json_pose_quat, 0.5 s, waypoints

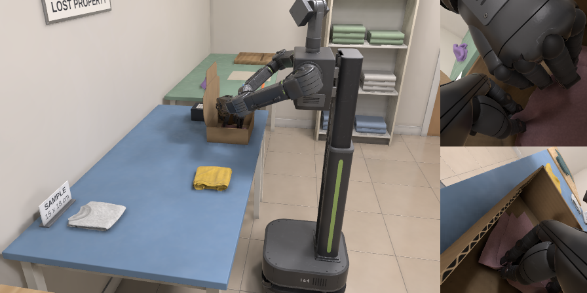R 396 -232 23, 17 -5 -98, 2 100 -5, 0, tips 12 29 106, 21 39 105, 4 40 106, -8 36 47, -18 35 43. L 481 -235 24, 17 -4 -99, 1 100 -3, 0, tips 11 -29 105, 21 -40 105, 5 -42 107, -9 -36 47, -18 -35 43. Base. Camera 154 1710 821, 16 -89 -42, -98 -17 -1
{"right": {"position": [0.396, -0.232, 0.023], "rotation": [0.083, 0.008, 0.996, -0.024], "gripper": 0.000, "thumb": [0.012, 0.029, 0.106], "index": [0.021, 0.039, 0.105], "middle": [0.004, 0.040, 0.106], "ring": [-0.008, 0.036, 0.047], "little": [-0.018, 0.035, 0.043]}, "left": {"position": [0.481, -0.235, 0.024], "rotation": [0.084, 0.005, 0.996, -0.017], "gripper": 0.000, "thumb": [0.011, -0.029, 0.105], "index": [0.021, -0.040, 0.105], "middle": [0.005, -0.042, 0.107], "ring": [-0.009, -0.036, 0.047], "little": [-0.018, -0.035, 0.043]}, "base": [0.000, 0.000, 0.000]}

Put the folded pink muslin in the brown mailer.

{"right": {"position": [0.408, -0.240, 0.024], "rotation": [0.114, 0.009, 0.992, -0.053], "thumb": [0.014, 0.047, 0.099], "index": [0.018, 0.033, 0.102], "middle": [0.004, 0.033, 0.102]}, "left": {"position": [0.492, -0.242, 0.024], "rotation": [0.114, 0.004, 0.993, -0.037], "thumb": [0.014, -0.048, 0.099], "index": [0.018, -0.032, 0.102], "middle": [0.004, -0.032, 0.101], "ring": [-0.009, -0.036, 0.046], "little": [-0.018, -0.034, 0.044]}}
